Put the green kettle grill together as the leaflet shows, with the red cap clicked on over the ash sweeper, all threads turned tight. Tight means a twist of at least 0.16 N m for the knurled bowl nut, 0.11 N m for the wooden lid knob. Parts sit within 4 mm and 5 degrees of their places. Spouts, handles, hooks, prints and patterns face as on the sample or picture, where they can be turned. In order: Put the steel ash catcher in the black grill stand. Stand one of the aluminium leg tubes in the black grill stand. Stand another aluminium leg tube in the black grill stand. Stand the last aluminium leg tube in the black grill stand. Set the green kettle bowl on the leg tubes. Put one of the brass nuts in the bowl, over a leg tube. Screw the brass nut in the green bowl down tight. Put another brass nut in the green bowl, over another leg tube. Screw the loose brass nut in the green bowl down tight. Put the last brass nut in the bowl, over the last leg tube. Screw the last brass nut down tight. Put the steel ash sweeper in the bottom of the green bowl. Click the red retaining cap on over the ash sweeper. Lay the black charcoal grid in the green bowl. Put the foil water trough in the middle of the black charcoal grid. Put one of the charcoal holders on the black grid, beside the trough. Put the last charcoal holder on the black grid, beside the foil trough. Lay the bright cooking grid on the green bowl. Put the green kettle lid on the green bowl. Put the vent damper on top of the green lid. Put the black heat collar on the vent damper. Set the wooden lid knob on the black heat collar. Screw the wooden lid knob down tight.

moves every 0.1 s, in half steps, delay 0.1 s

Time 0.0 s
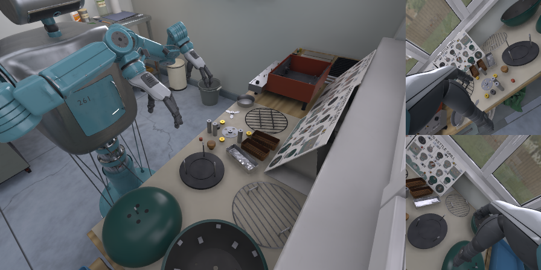C542 R467591376500600500582500443096t515488623i521606624m504606625e400553334 L489613468500600500418500557096t515512623i521394624m504394625e444608535

hold
Lt500501499i500498499
Lt500508497i500491496m500495498
Lt499515492i500485491m500486492
Lt500520487i500478485m500483489
Lt502517486m500485488
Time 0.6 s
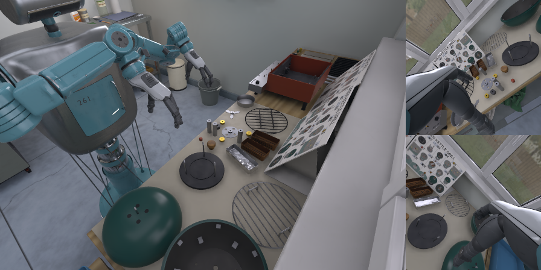C542 R467591376500600500582500443096t515488623i521606624m504606625e400553334 L489613468500600500418500557096t515519620i521389622m504388623e444608535

Lt500510490i500489490
Li500495494m500492493
Lt499501498
Li500501500m500499499
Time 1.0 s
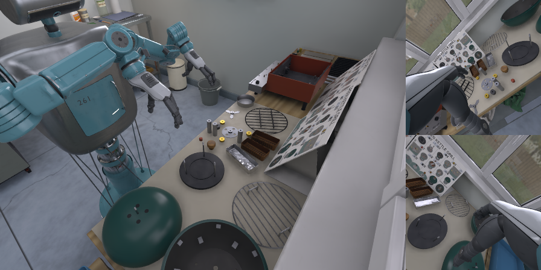C542 R467591376500600500582500443096t515488623i521606624m504606625e400553334 L489613468500600500418500557096t515536606i521371608m504372610e444608535

R494498493 L507504505t500495506i500509508m500508507
R488498484 L516510509500498500500t500488510i500512510m500512510
R476494465 L535520521500494500500i500511509m500511509
R460490441 L555530533500490500500t500492506i500506504m500505504
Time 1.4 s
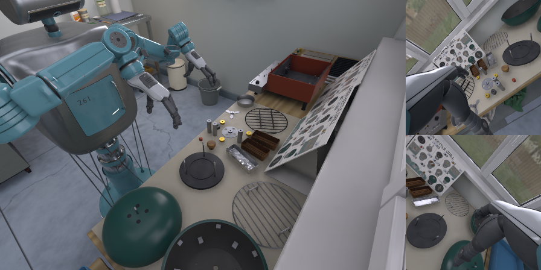C542 R465590374500600500582500443096t515488623i521606624m504606625e397553331 L491615469500600500418500557096t515529613i521380616m504379616e443609535

R446486426 L573540543500488500500t500499502i500504502m500501500
R441484419 L583544549500484500500t500494502i500510503m500504500
R441486419 L588548552502482498500t500503498i500500499m500501501
R443486423 L590548553502480498500t500500499i500497499m500500501
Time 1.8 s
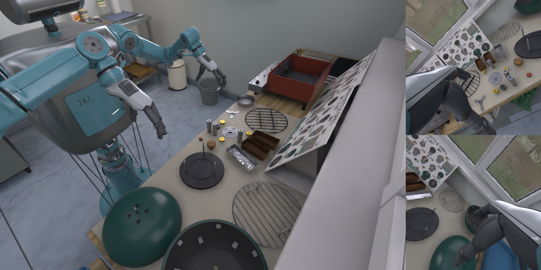C542 R455588361500600500582500443096t515488623i521606624m504606625e386553321 L505622477499600500413499550096t515523617i521386619m504383618e441610534

R451488431 L590548553500480498500t500497501i500499500m500500501
R460490443 L590548551500480498500t501485506i500509504m500505501
R473494461 L590548551502480498500t500499501i500501500m500501500
R482496475 L590548551502480498500t500504498i500496498m500498499
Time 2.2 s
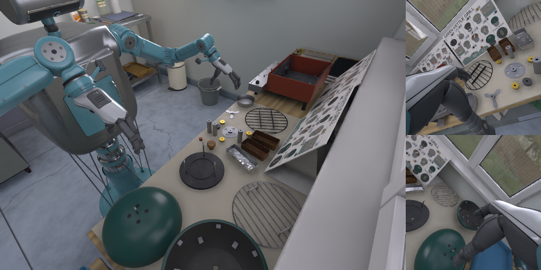C542 R444585345500600500582500443096t515488623i521606624m504606625e368554312 L525633489499600499406500535096t515516620i521390621m504386620e446610532

R491498488 L587548550502480498500t500508497i500493497m500497499
L582548547500482498500
L576546544500484498500
L569544540502486498500
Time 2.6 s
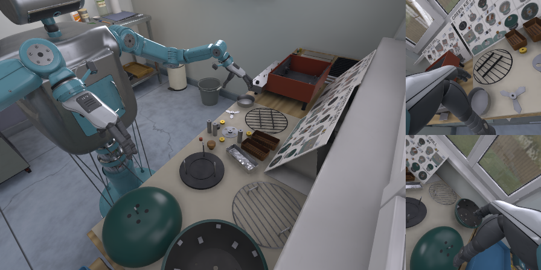C542 R442585343500600500582500443096t515488623i521606624m504606625e367554311 L543644499499600499403499522096t515523618i521384618m504383619e454608527

L557538532502488498500
L542532523502492498500
L528522514500494500500
L516512507
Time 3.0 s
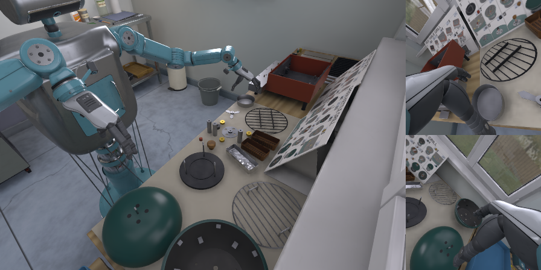C542 R442585343500600500582500443096t515488623i521606624m504606625e367554311 L554652505500600500401500515096t515523617i521384618m504383619e460608521

L507504503
hold
hold
hold
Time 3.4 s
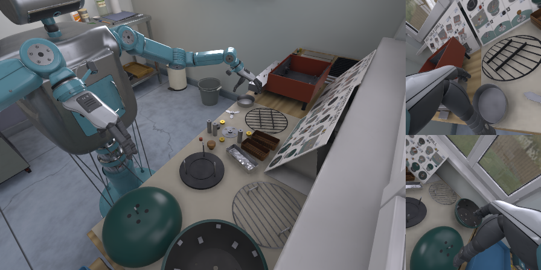C542 R442585343500600500582500443096t515488623i521606624m504606625e367554311 L555653506500600500401500514096t515523617i521384618m504383619e460608520

hold
L500510500
L500522500
L500538498500500498500
L500550498
L498554498
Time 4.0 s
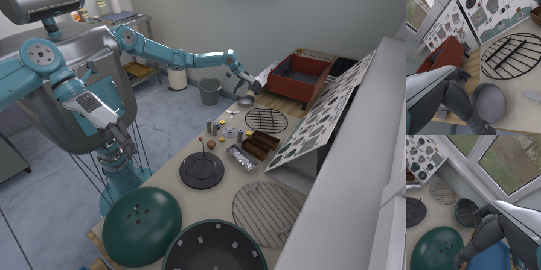C542 R442585343500600500582500443096t515488623i521606624m504606625e367554311 L555658506500600500401500514096t515523617i521384618m504383619e460610519

L500550500
L500536500
L500524500
hold
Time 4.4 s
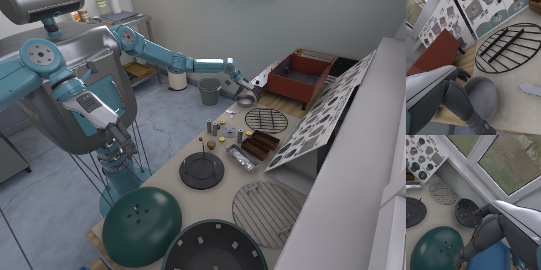C542 R442585343500600500582500443096t515488623i521606624m504606625e367554311 L555667506500600500401500514096t515523617i521384618m504383619e460612516

hold
L500500500
Lt500494503i500504503m500504503
hold
Li500505503m500504503
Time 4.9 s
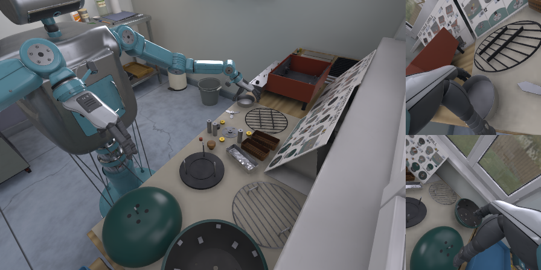C542 R442585343500600500582500443096t515488623i521606624m504606625e367554311 L555668506501600500401501514096t515522618i521384618m504384619e460612516

Lt500498501i500506504m500505503
Li500506503m500505503
Lt500497502i500506503m500505503
Lt500496502i500502501m500505502
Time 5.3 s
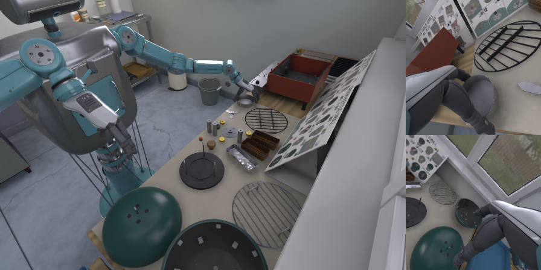C542 R442585343500600500582500443096t515488623i521606624m504606625e367554311 L555668506501600500401501514096t515517620i521392623m504391624e460612516

Lt500495502m500506501
Lt500500499m500505500
Li500501500m500505500
Lm500505500
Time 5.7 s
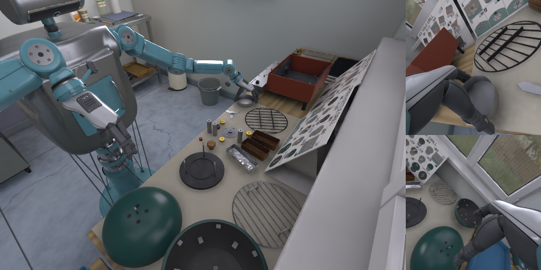C542 R442585343500600500582500443096t515488623i521606624m504606625e367554311 L555668506501600500401501514096t515516621i521392623m504397625e460612516

Lm500505500
Lt500501500m500505500
Lm500505500
Lm500505500
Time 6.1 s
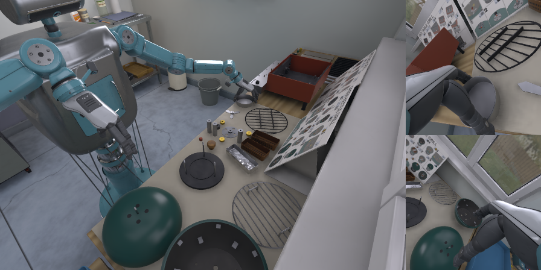C542 R442585343500600500582500443096t515488623i521606624m504606625e367554311 L555668506501600500401501514096t515519620i521394624m504404625e460612516

Lm500501500
Lt500494502i500504501
Lt500490503i500506502m500501500
Lt500487504i500507502m500503500
Li500507502m500504500
Lt499491502m500505500
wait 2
L502496498
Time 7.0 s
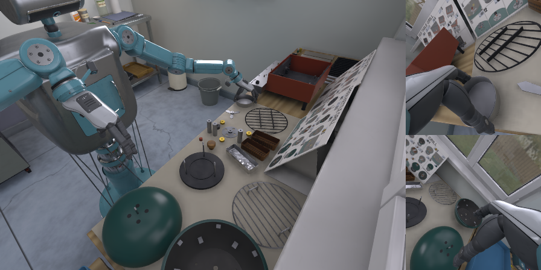C542 R442585343500600500582500443096t515488623i521606624m504606625e367554311 L555668506500600500401500514096t515516621i521395625m504404625e460612516

L499488494
L492472481
L484458465
L472454441500498500500
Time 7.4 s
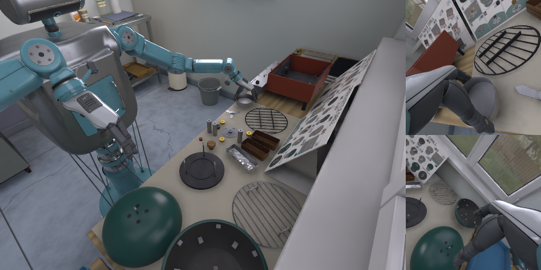C542 R442585343500600500582500443096t515488623i521606624m504606625e367554311 L553663502501600500401501514096t515515621i521395625m504404625e458612518

L461456421500496500500
L454462408500494500500
L451466402500494500500
L453470400500494500500
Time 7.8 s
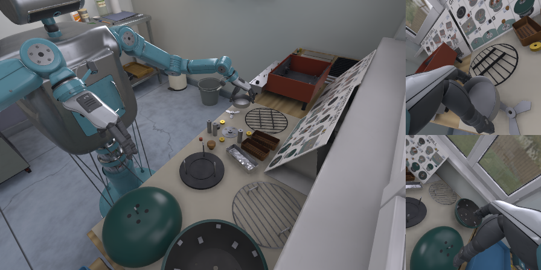C542 R442585343500600500582500443096t515488623i521606624m504606625e367554311 L545656486501600500401501511096t515515621i521395625m504404625e455615518

L453470400500494500500
L453470400498494502500
L453472400498494502500t499493501
L453472400500494500500
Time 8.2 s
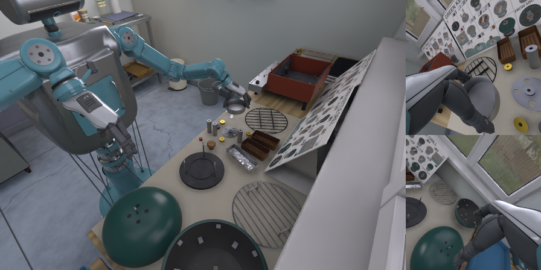C542 R442585343500600500582500443096t515488623i521606624m504606625e367554311 L534649463501600500400501506096t515515621i521395625m504404625e455621509

L451474400500494500500
L450474399500494500500
L452474398500494500500
L452474398500494502500
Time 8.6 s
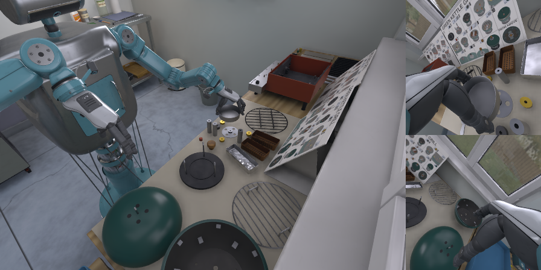C542 R442585343500600500582500443096t515488623i521606624m504606625e367554311 L525644444501600500400501501096t515514621i521395625m504404625e456624499

L451476400500494502500
L451478400500494500500
L451480400498494500500t498495501m500506500
L449480401498494500500
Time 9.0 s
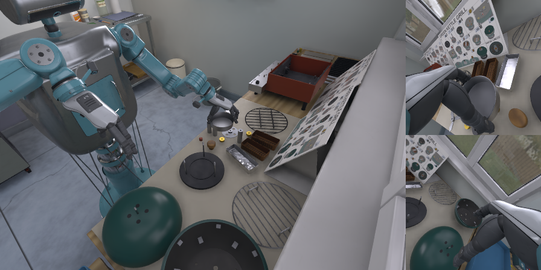C542 R442585343500600500582500443096t515488623i521606624m504606625e367554311 L513638421501600500400501496096t515514621i521395625m504404625e457626476

L449482401500494500500
L447486403500494500500e493484415
L448490407500494502500
L450496415
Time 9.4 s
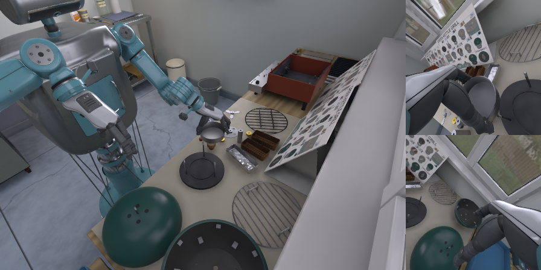C542 R442585343500600500582500443096t515488623i521606624m504606625e367554311 L502635401501600500400501491096t515515621i521396625m504404625e455623459

L451506421500496500500
L459516436
L467520452498498500500
L477520470
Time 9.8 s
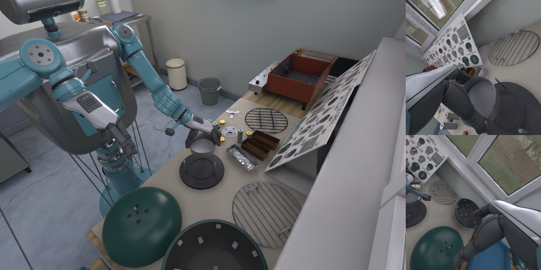C542 R442585343500600500582500443096t515488623i521606624m504606625e367554311 L493638387501600500401501489096t515515621i521396625m504404625e450622448

L486516485
L494508493
L498502498500500500500
hold
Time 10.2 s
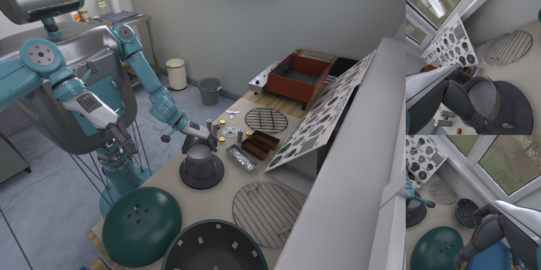C542 R442585343500600500582500443096t515488623i521606624m504606625e367554311 L491640385500600500401500489096t515515621i521396625m504404625e448622446

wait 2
L502502500t500495501i499508502
L502506502
L503514503498498500500
L505522503
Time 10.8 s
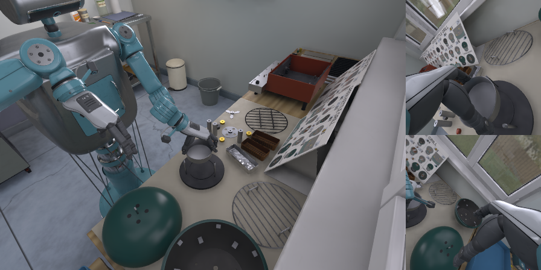C542 R442585343500600500582500443096t515488623i521606624m504606625e367554311 L491642385500600500401500488096t515516620i521396625m504405625e448623447

L505536503496500499500
L502548502
L502560502e492516518
L502564500e493514516
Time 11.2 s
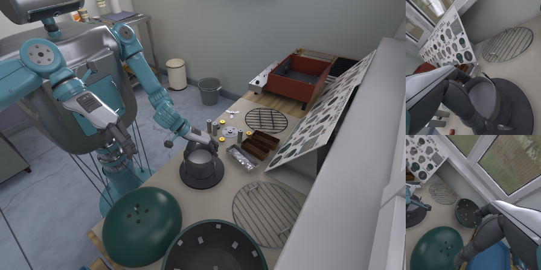C542 R442585343500600500582500443096t515488623i521606624m504606625e367554311 L492651385501600498401500488096t515516620i521396625m504405625e446626450

L500562500
L498554500
L500538500
L500526500
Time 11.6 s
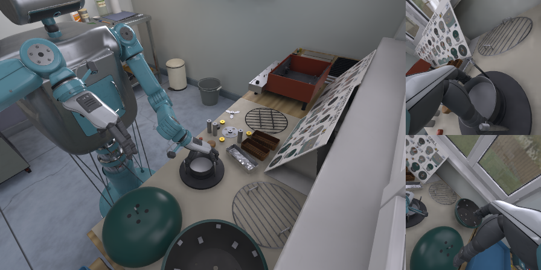C542 R442585343500600500582500443096t515488623i521606624m504606625e367554311 L492662385501600498401500488096t515516620i521396625m504405625e445628452

L500514498
Lt499495502i500505502m500503501
Lt500498500i500502500m500501500
Lt500500499i500499500m500499500
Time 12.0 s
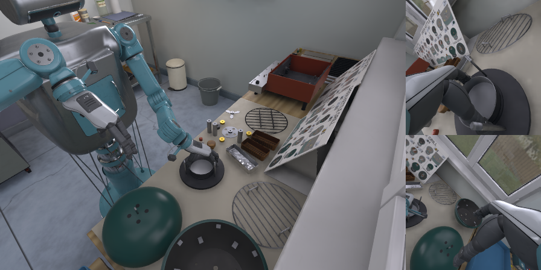C542 R442585343500600500582500443096t515488623i521606624m504606625e367554311 L492664385501600498401501488096t515517620i521397625m504405626e444628452

Lt500500499i500498499
Lt500501499i500497499m500498500
Lt500502499i500496499m500497500
Lt500504498i500491495m500492500
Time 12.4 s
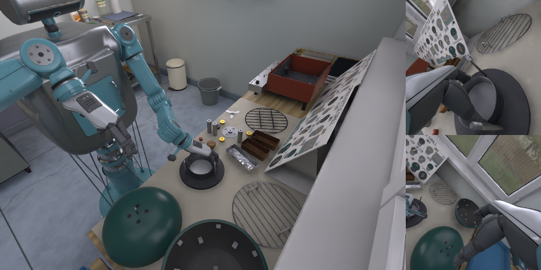C542 R442585343500600500582500443096t515488623i521606624m504606625e367554311 L492664385501600498401501488096t515519618i521394624m504403626e444628452

Lt502506497m500487498
Lt498504499m500486496
Lt499500500m500490496
Lt500497501
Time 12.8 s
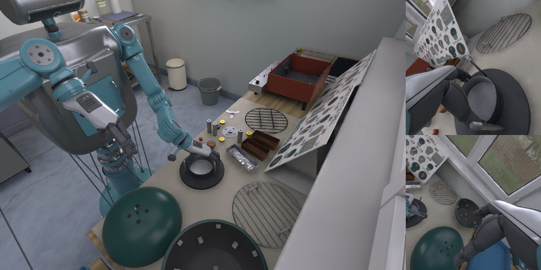C542 R442585343500600500582500443096t515488623i521606624m504606625e367554311 L492664385501600498401500488096t514524617i521387620m504388622e444628452

Lt502496502
Lt502497502
hold
Lt499499501
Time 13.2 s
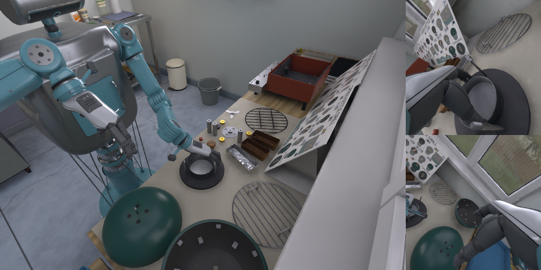C542 R442585343500600500582500443096t515488623i521606624m504606625e367554311 L492664385501600498401500488096t516520619i521387620m504387621e444628452

hold
L500498500
L500490500
L501474506500502500500
L501458514500506500500
L505446532500514502500
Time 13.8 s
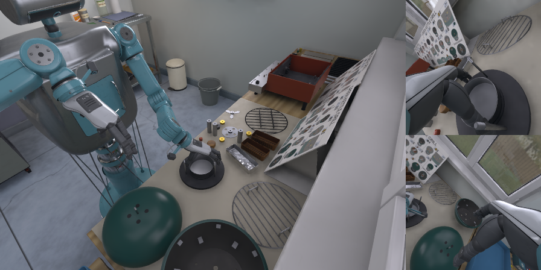C542 R442585343500600500582500443096t515488623i521606624m504606625e367554311 L492661386501600498401501489096t515519619i521387620m504387621e445628453

L509440555500524502500
L511440575502534500500e533506583
L514444589502542500500e535502601
L515450593502544500500e532496605
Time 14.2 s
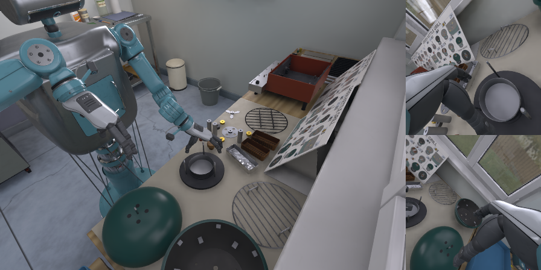C542 R442585343500600500582500443096t515488623i521606624m504606625e367554311 L494650396500600498400500505096t515519619i521387620m504387621e449629463

L515454591500544502500e526490605
L513458585500538502500e522484596
L511462577500532500500
L508470564502524500500
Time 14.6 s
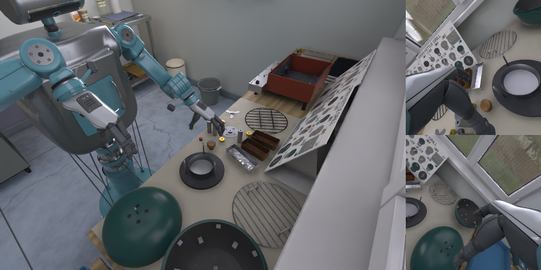C542 R442585343500600500582500443096t515488623i521606624m504606625e367554311 L497640415500600498406500535096t515519619i521387620m504387621e455627485

L506478546502516500500
L504486528500510502500
L503494514
hold
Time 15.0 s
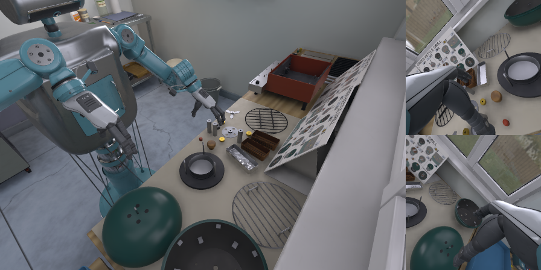C542 R442585343500600500582500443096t515488623i521606624m504606625e367554311 L498634426499600499412500548096t515519619i521387620m504387621e456624497

hold
L500500500
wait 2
B502497499
B507489498
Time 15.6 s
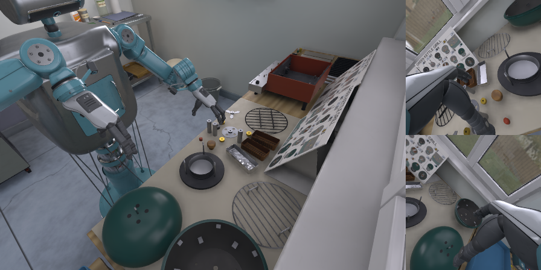C542 R442585343500600500582500443096t515488623i521606624m504606625e367554311 L498634426499600499412500548096t515519619i521387620m504387621e456624497

B513477496
B520464493
B526455491
B529450491
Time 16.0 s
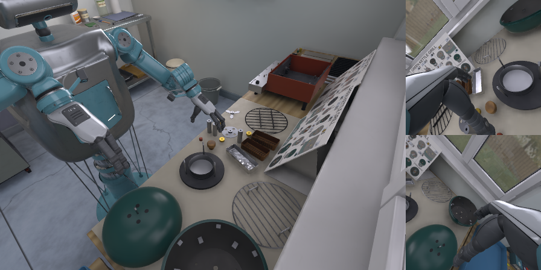C542 R439585325500600500581500441096t515488623i521606624m504606625e363554295 L496634407499600498413500550096t515519619i521387620m504387621e456624478

B530448490
B529449490
B527453491
B523460493
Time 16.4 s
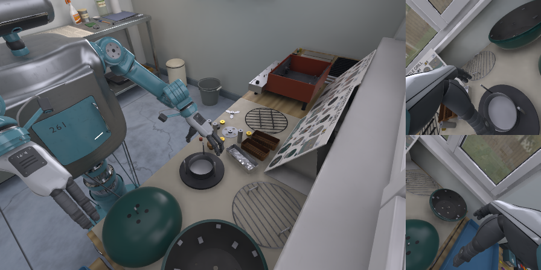C542 R433585297500600500579500439096t515488623i521606624m504606625e356554269 L493634377499600499415500552096t515519619i521387620m504387621e455624450

B517469494
B511481496
hold
hold
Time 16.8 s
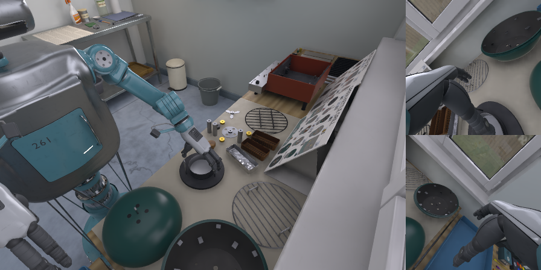C542 R430585285500600500578500438096t515488623i521606624m504606625e353554259 L491634364499600499415500553096t515519619i521387620m504387621e454624438

hold
hold
hold
hold
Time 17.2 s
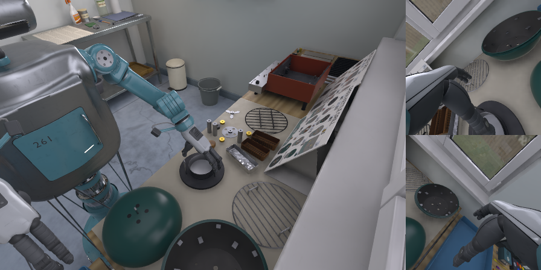C542 R430585286500600500578500438096t515488623i521606624m504606625e353554259 L491634365499600499415500553096t515519619i521387620m504387621e454624439

hold
hold
Lt500499500i501501501
Lt500497502i502504503m501502502
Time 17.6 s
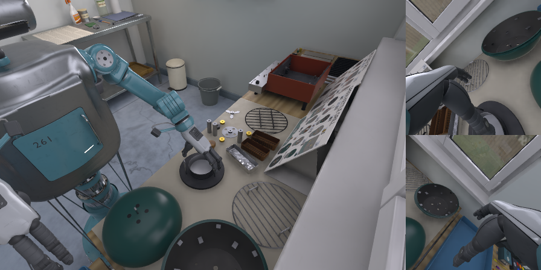C542 R430585286500600500578500438096t515488623i521606624m504606625e353554259 L491634365499600499415500553096t515519620i521387620m504387621e454624439

Lt500495503i502506504m502505503
Lt500493503i502507503m502506503
Lt500495502m502505502
Li501502501m501503501
